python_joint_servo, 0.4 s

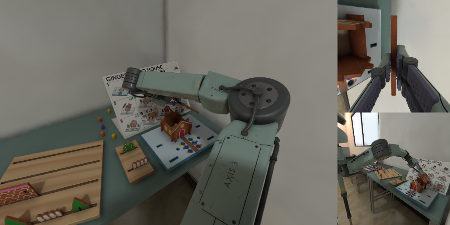R joints 54 117 -95 100 -113 101 17, 799 -201 183, 29 -74 -61, 28 -55 79, 7. Torso joints 613. Base. Camera 242 -20 540, 80 -19 -57, -23 -97 0
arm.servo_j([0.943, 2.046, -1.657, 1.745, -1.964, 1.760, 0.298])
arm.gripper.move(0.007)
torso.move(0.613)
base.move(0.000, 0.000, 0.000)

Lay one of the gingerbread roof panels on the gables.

arm.servo_j([0.930, 1.999, -1.728, 1.793, -2.049, 1.749, 0.427])
arm.gripper.move(0.000)
